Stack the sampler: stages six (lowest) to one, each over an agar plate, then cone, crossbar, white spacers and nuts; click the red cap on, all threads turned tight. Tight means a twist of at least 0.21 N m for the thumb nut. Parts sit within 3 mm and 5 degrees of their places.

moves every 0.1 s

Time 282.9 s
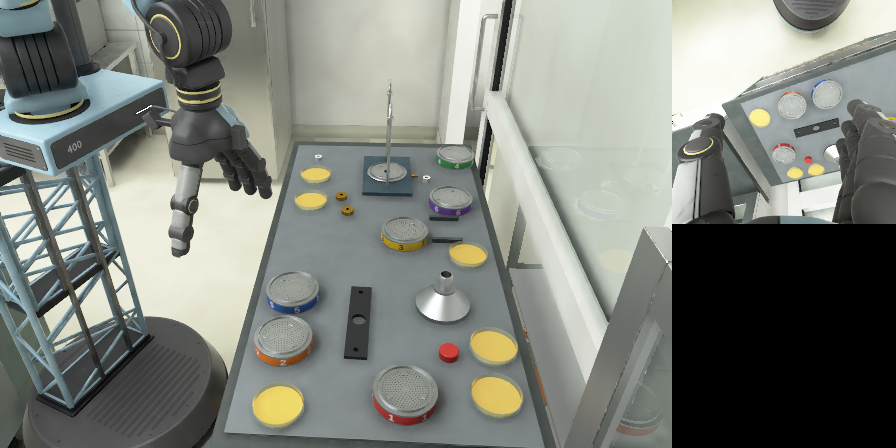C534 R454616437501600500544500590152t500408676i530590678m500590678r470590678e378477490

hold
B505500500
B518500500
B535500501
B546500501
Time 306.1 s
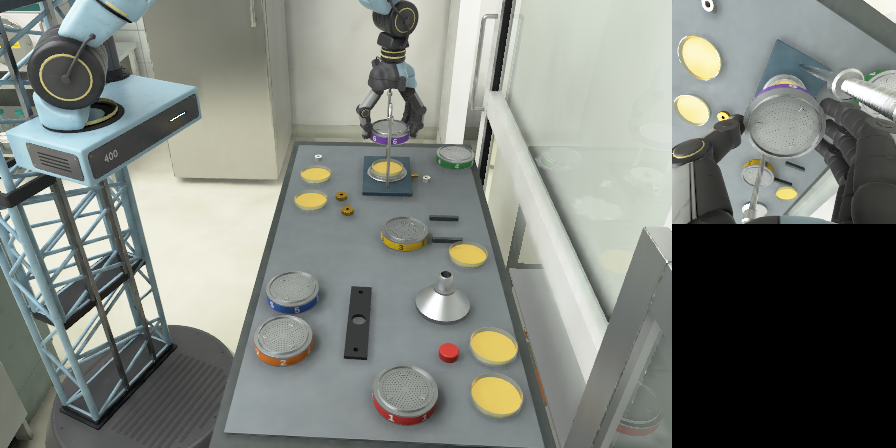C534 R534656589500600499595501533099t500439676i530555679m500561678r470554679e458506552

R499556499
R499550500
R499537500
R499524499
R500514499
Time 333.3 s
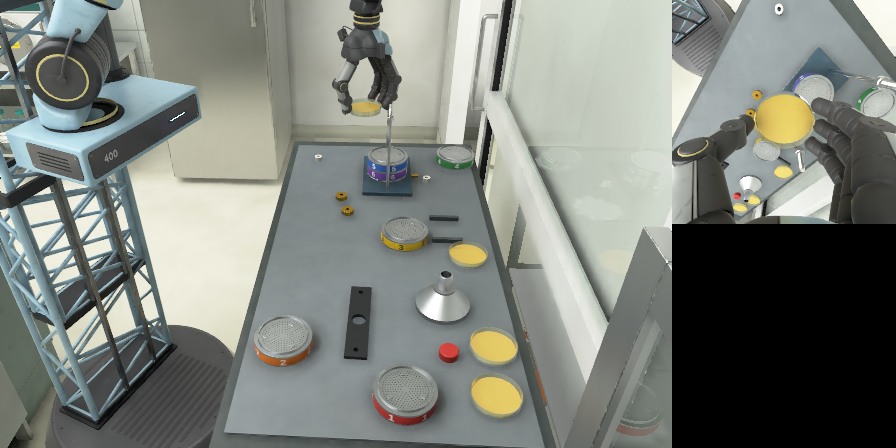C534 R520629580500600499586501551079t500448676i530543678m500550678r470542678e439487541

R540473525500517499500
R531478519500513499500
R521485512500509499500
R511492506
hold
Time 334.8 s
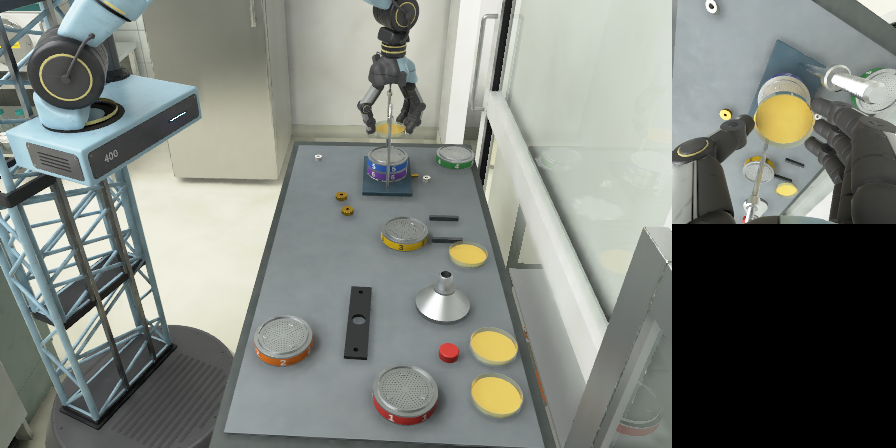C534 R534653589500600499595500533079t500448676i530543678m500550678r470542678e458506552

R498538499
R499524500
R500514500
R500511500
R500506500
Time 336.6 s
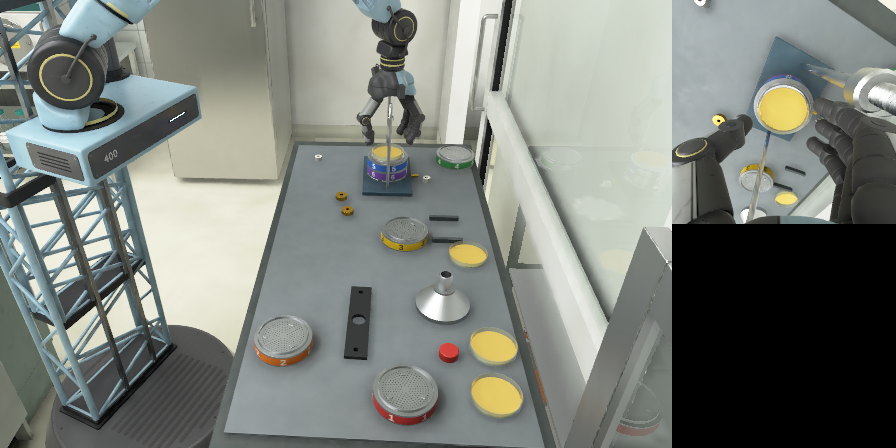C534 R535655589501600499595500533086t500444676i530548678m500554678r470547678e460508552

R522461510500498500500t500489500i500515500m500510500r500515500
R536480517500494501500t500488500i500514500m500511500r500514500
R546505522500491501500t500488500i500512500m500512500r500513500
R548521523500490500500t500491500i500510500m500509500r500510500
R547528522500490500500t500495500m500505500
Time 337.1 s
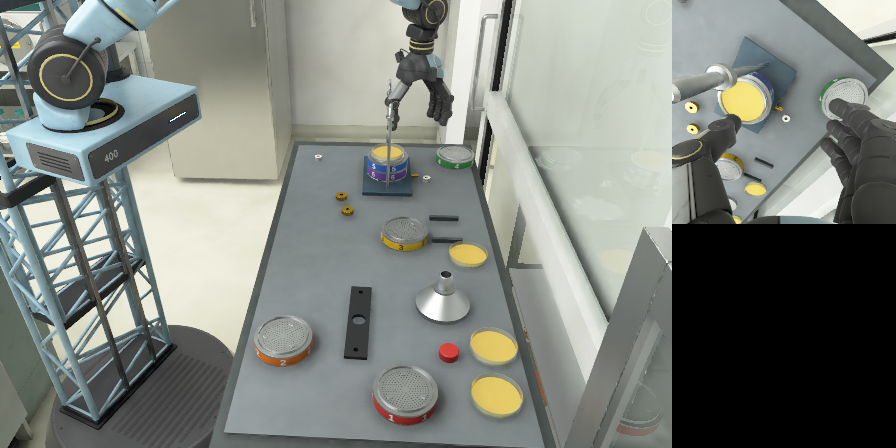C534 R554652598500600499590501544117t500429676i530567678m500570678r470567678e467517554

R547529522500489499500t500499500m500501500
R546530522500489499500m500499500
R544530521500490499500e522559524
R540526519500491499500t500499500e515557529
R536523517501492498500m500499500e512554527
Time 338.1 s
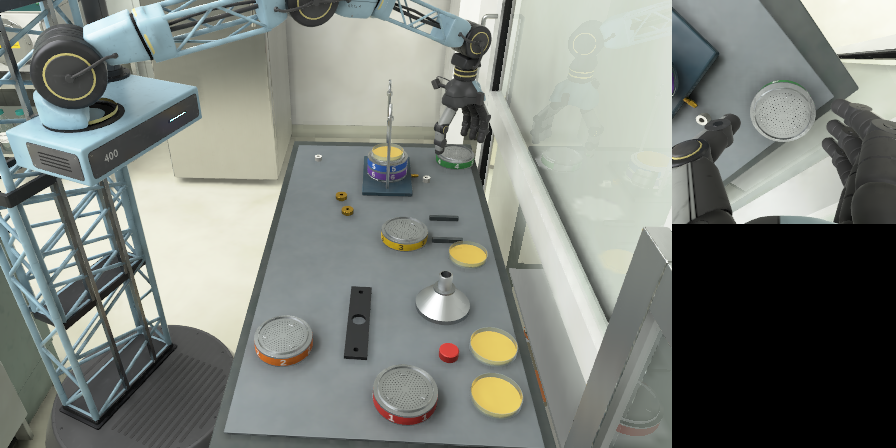C534 R584673612500600499577501564117t500429676i530569678m500569678r470569678e484566569

hold
hold
R499508498
R499515497
R499520497
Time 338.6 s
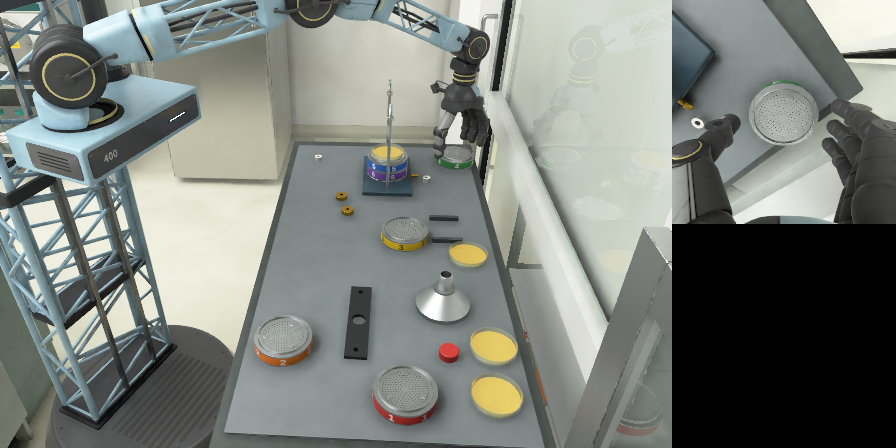C534 R584677612500600499577500564117t500429676i530569678m500569678r470569678e484567569

R499520498
R499516499
R500510500
R500505500
hold
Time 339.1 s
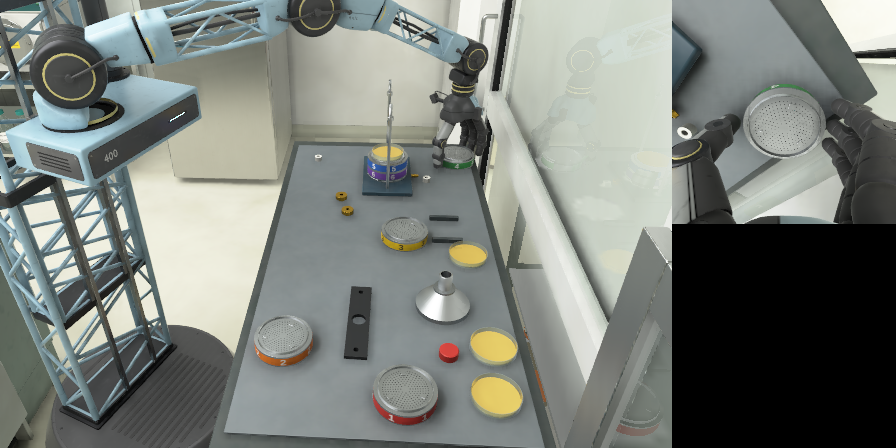C534 R584683612500600499577500564117t500429676i530569678m500569678r470569678e485572570

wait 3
Rt500502500i500499500m500499500r500499500
Rt500505500i500496500m500495500r500495500
Rt500508500i500492500m500492500r500492500
Rt500511500i500490500m500489500r500490500
Ri500489500m500489500r500489500
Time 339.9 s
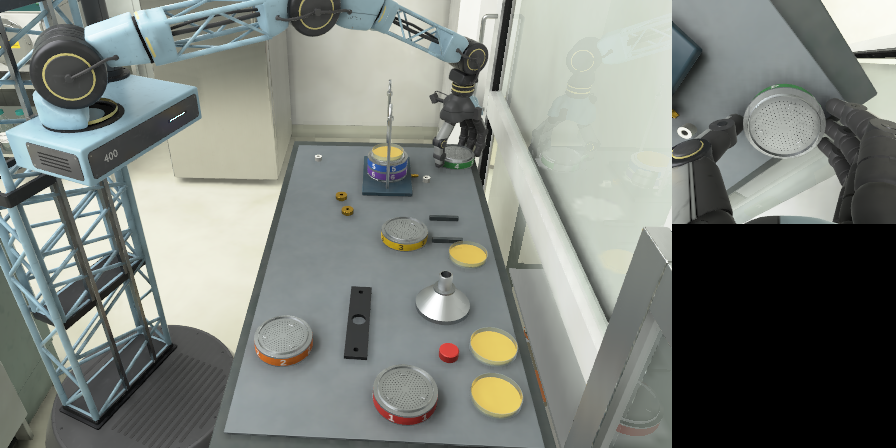C534 R584683612501600499577500564101t500437676i530560678m500562678r470560678e485572569

Rt500507500i500496500m500501500r500495500
Rt500494500i500495500m500501500r500495500
Rt500497500i500499500m500498500r500499500
Rt500503500i500497500m500494500r500497500
Rt500510500i500496500m500492500r500495500
Rt500511501i500495500m500492501r500495500
Rt500513500i500492500m500489500r500492500
R500498500
R500491500t500513500m500489500
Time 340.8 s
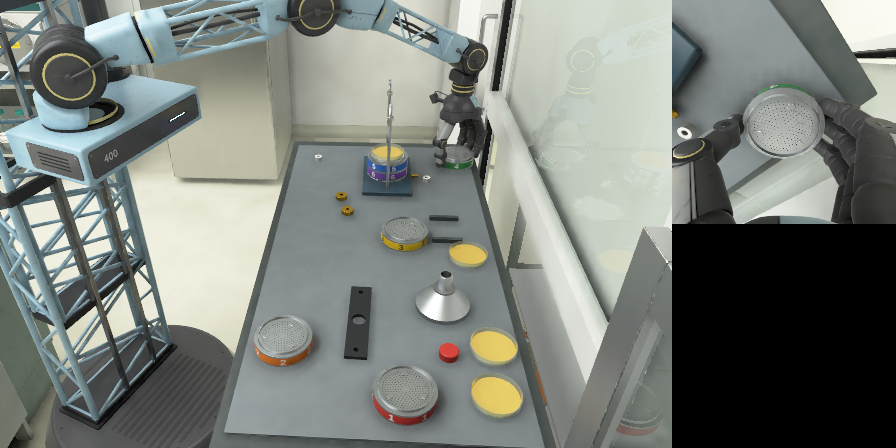C534 R584683612500600499577500564099t500438676i530553678m500560678r470552678e485572569

R500481500500501500500
R498464499500504500500
R494451497500506500500
R489441494500506500500
R483440491500506500500
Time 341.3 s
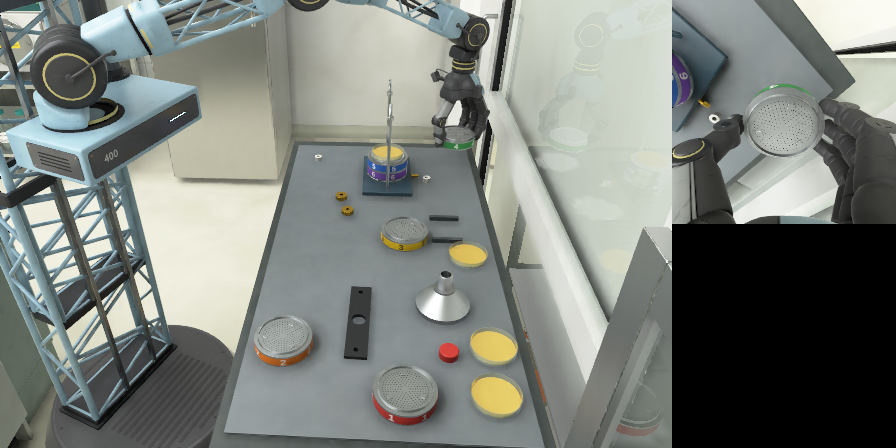C534 R582665611501600499581500559099t500438676i530553678m500560678r470552678e482555568

R477444489500507500500
R472449487500507501500
R467454485500506501500
R464457483500506501500
R460459482500506501500
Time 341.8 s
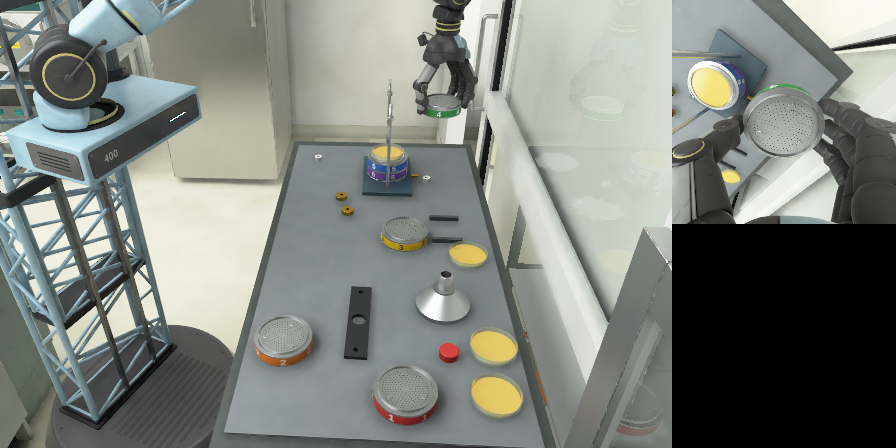C534 R567639604501600500587499549099t500438676i530553678m500560678r470552678e469524562

R457459480500507501500
R455459480499507501500
R455458479499507501500
R455462480500507501500
R455467479500507501500
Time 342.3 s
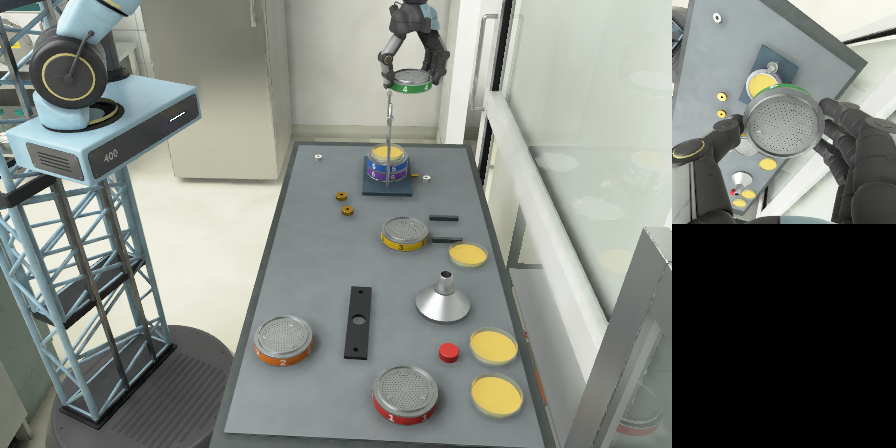C534 R544619594502600500592499538099t500438676i530553678m500560678r470552678e448497554

R464484483499506502500
R479505491499504502500
R493516497
R499511499500501501500
hold
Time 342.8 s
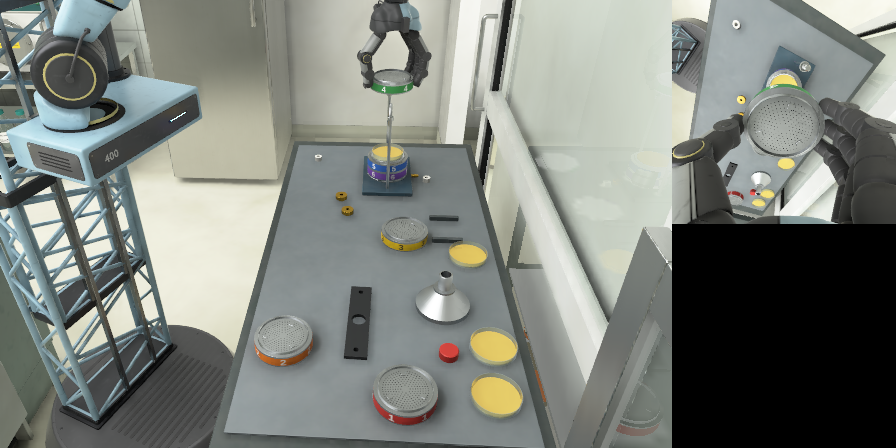C534 R534619589500600499595500532099t500438676i530553678m500560678r470552678e442491552

hold
R500501500
R500511500
R498522500
R498536500
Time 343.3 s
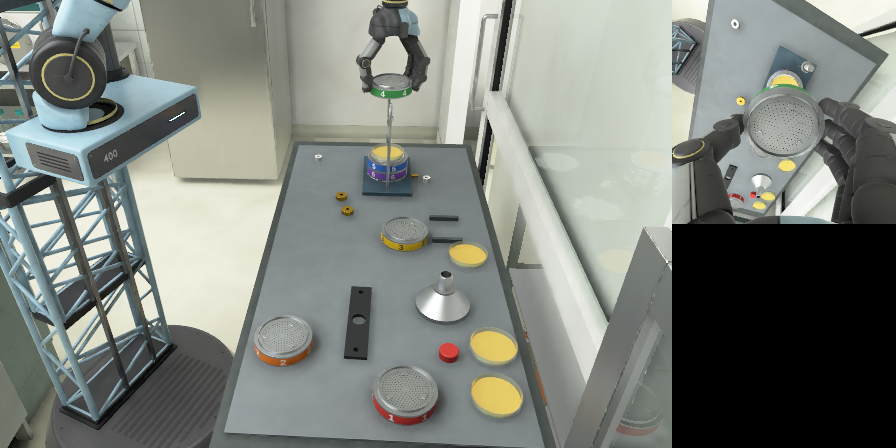C534 R534623589500600499595500532099t500438676i530553678m500560678r470552678e443493553

R499547500
R499554499
R500555499
R499553499
R499550499
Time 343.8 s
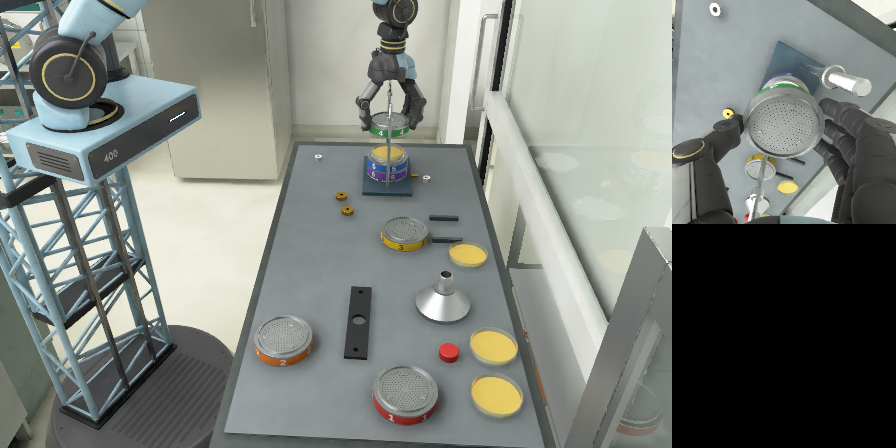C534 R534650589500600499595501532099t500438676i530553678m500560678r470552678e455504557

R499539500
R500526500
R500512500
hold
hold
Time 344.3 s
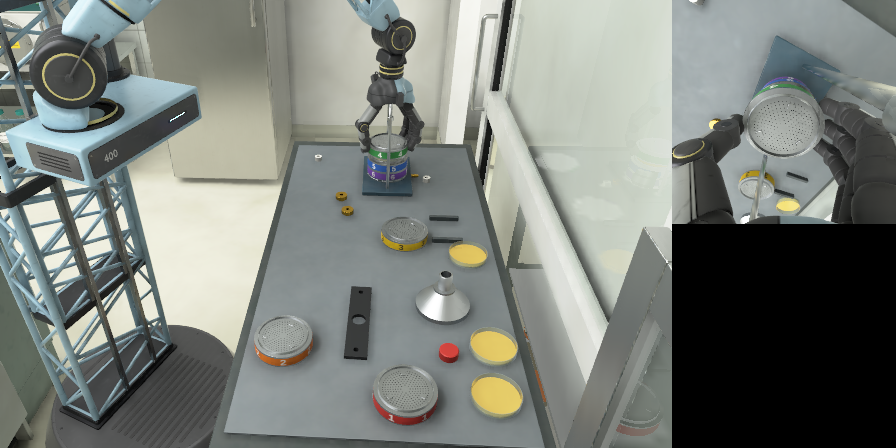C534 R534663589500600499595500532099t500438676i530553678m500560678r470552678e460510559

hold
R500503500
R501508500e503506506
R501510500
R501508500
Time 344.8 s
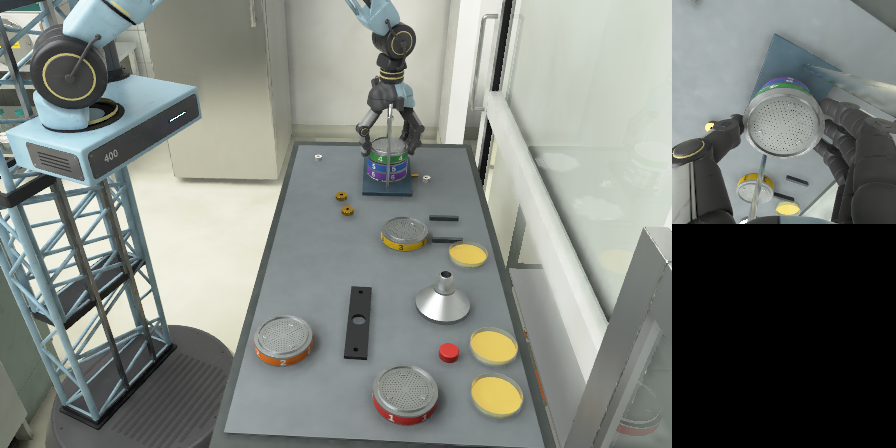C534 R534666589500600499595500532099t500438676i530553678m500560678r470552678e461512560

R500504500
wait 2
Rt500510500i500495500m500492500r500495500
Rt500503500i500498500m500497500r500498500
R499498500t500499500i500501500m500501500r500501500
R499496500
R500487500i500501500m500501500r500501500
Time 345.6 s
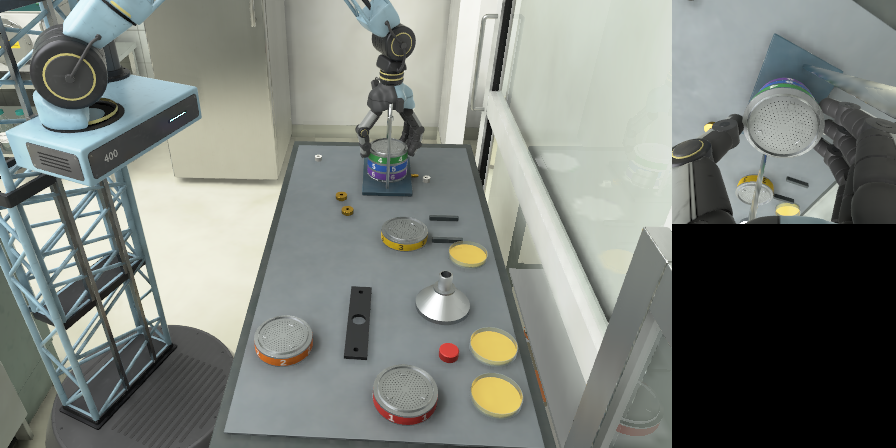C534 R534666589500600499595500532102t500436676i530554678m500561678r470553678e461512560

R500475499t500499500i500501500m500501500r500501500
R500458499t500497500i500503500m500503500r500503500
R500446500t500494500i500509500m500507500r500509500
R501439500500501500500t500493500i500513500m500509500r500513500
R501438498t500496500m500506500
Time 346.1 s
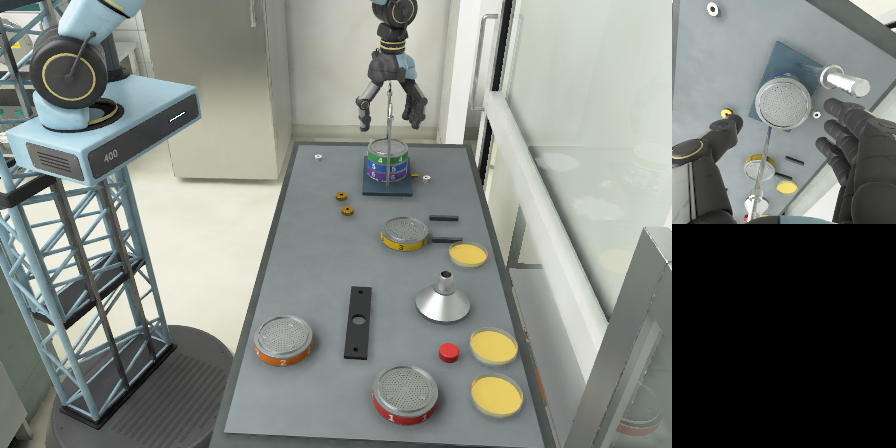C534 R534644589501600500595500532113t500431676i530562679m500567678r470561679e452501556

R503439492t500499500m500501500
R507443484
R514456470m500498500
R519471457
R523491448
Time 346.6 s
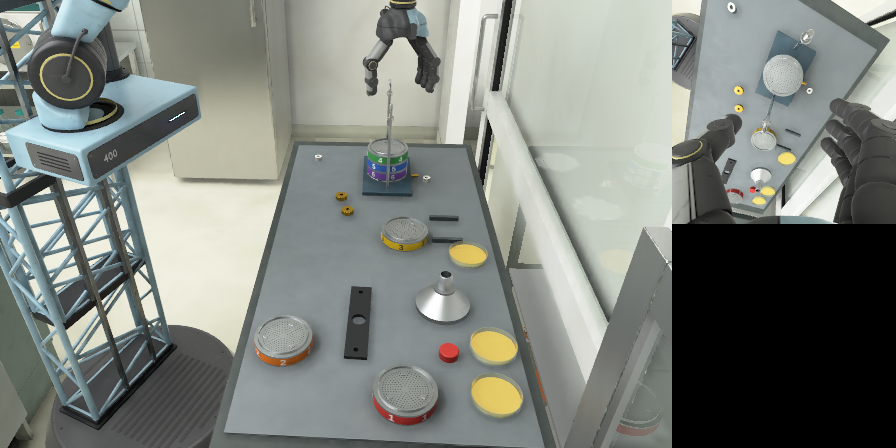C534 R539619578501600499595500531114t500431676i530567679m500568678r470567678e444492547

R524506445
R524518445
R524521447500501500500
R522522447
R522522447
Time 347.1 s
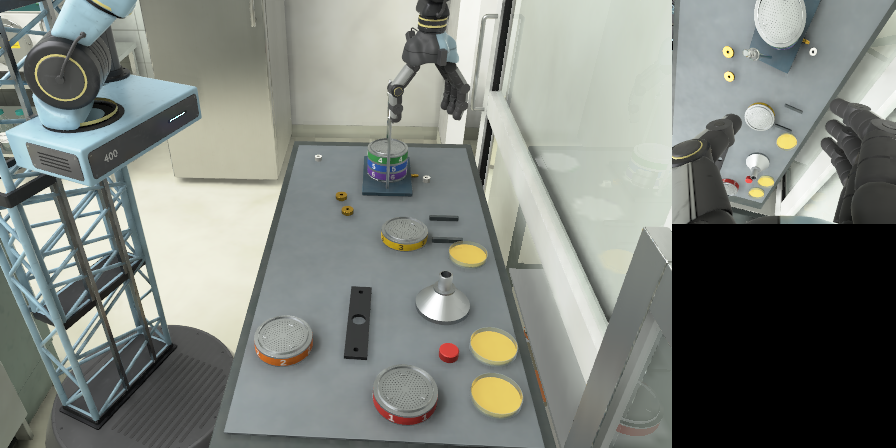C534 R551626550500600500595500530114t500431676i530567679m500568678r470567678e453498536

R523523447
R523523447
R523522447
R522523448
R521527450
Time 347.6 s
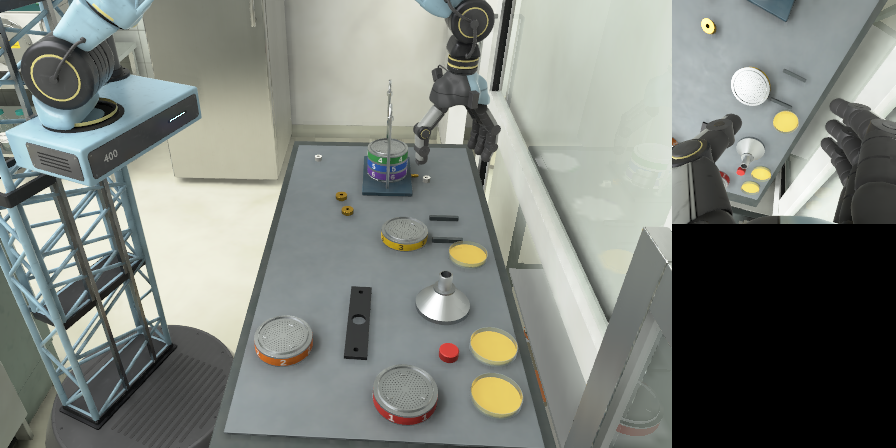C534 R563638522500600500595500530114t500431676i530567679m500568678r470567678e465509523

R520533453
R517541459
R514548466e523535486
R510553476500501499500
R506553485
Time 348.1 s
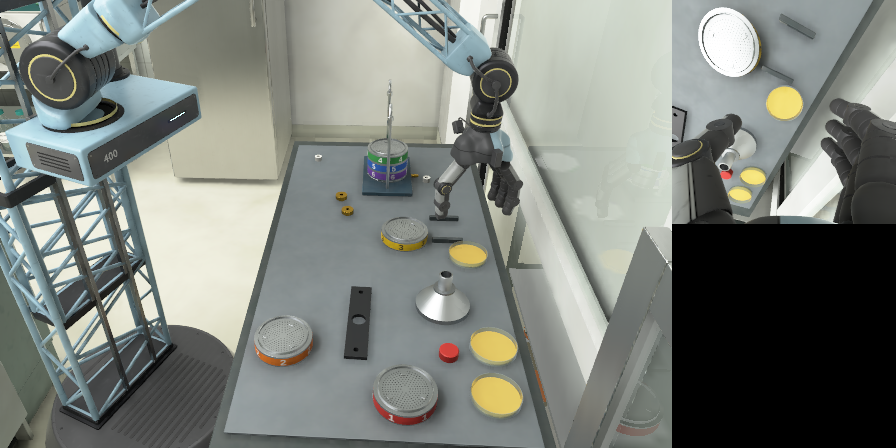C534 R571660503499600500595501530114t500431676i530567679m500568678r470567678e477526514

R503544493
R501531498499500499500
R500516500
hold
hold
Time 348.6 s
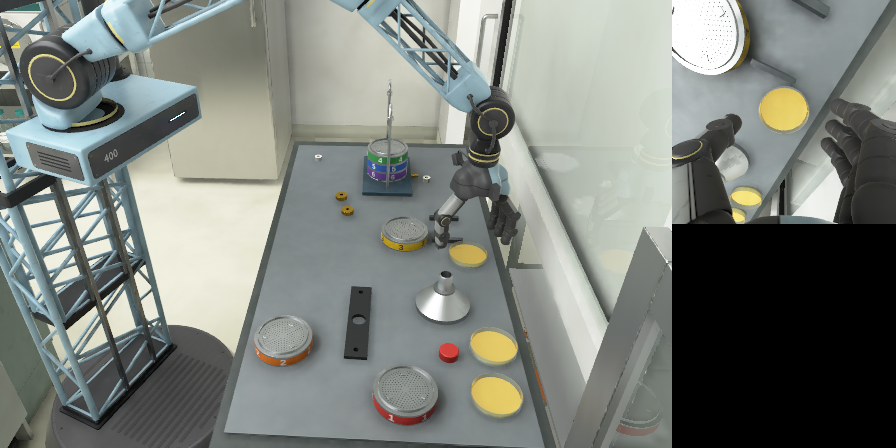C534 R572674500500600499596500529114t500431676i530567679m500568678r470567678e481535512

hold
hold
hold
R499512500t500503500i500498500m500497500r500498500
R499524501t500504500i500494500m500495500r500496500
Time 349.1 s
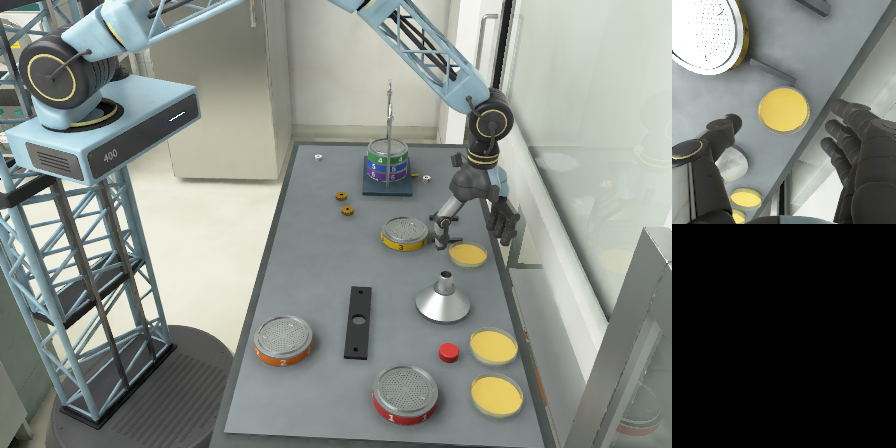C534 R572677501500600499596500529111t500432676i530567679m500566678r470566678e481536512

R499527501i500491500m500495500
R500519500t500503500i500496500m500495500r500496500
R500508500i500496500m500495500r500496500
Rt500502500r500496500
R500500500t500503500r500497500
